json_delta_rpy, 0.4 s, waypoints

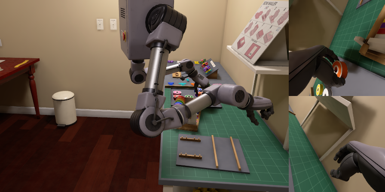R 410 -310 217, 42 0 -91, 88 25 41, 30, tips 15 24 124, 22 69 125, 5 69 126, -11 40 66, -27 38 59. L 457 296 88, 25 20 -95, -67 74 -2, 52, tips 15 -12 124, 23 -78 125, 5 -79 125, -11 -40 60, -27 -38 55. Base. Camera -234 -1056 670, 20 90 -38, 98 -22 0

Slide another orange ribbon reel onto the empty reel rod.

{"right": {"position": {"x": 0.0, "y": -0.4, "z": 0.1}, "thumb": {"thumb_x": 0.1, "thumb_y": -0.4, "thumb_z": 0.8}, "index": {"index_x": 0.5, "index_y": -0.5, "index_z": 0.0}, "ring": {"ring_x": -0.2, "ring_y": 0.1, "ring_z": -0.6}, "little": {"little_x": -0.3, "little_y": -0.1, "little_z": 0.1}}, "left": {"position": {"x": -20.5, "y": -33.9, "z": 27.2}, "rotation": {"roll": -13.4, "pitch": 8.2, "yaw": -0.9}, "grip": 0.38, "thumb": {"thumb_x": 1.0, "thumb_y": -14.9, "thumb_z": -1.7}, "index": {"index_x": -1.0, "index_y": 7.6, "index_z": -0.9}, "middle": {"middle_x": 0.0, "middle_y": 8.7, "middle_z": -1.9}, "ring": {"ring_x": 0.0, "ring_y": -1.1, "ring_z": -2.8}, "little": {"little_x": 0.0, "little_y": -1.1, "little_z": -2.3}}, "base": {"forward": -0.1, "left": 0.1, "turn_left": 0.0}}
